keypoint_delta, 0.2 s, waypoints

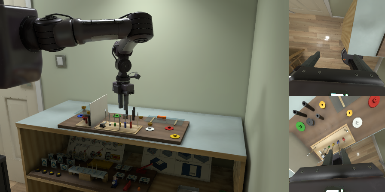R -106 360 1159, -2 100 1, 71 2 -71, 27. L -799 207 1456, 0 100 0, 95 0 -32, 110. Base. Camera 497, 0 25 97, 100 0 0

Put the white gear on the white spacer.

R551504496511500506495499492 L500500500 B500500500
